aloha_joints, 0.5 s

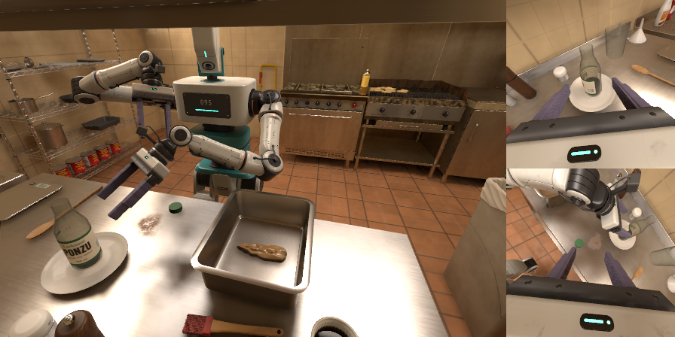R joints 104 40 -63 134 -89 96 -134, 378 -82 252, 51 25 -82, 69 -68 22, 70. L joints 60 13 -54 96 -151 66 32, 634 -67 155, 73 -47 -50, -54 -84 0, 104. Torso joints 372. Camera 1013 435 536, -84 -24 -49, -27 96 -1
[1.041, 0.221, -0.937, 1.674, -2.641, 1.153, 0.552, 0.81, 1.815, 0.703, -1.091, 2.344, -1.560, 1.677, -2.342, 0.55, 0.372]

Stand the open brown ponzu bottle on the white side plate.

[1.045, 0.218, -0.937, 1.671, -2.639, 1.154, 0.551, 0.81, 1.815, 0.703, -1.091, 2.344, -1.559, 1.677, -2.342, 0.55, 0.372]
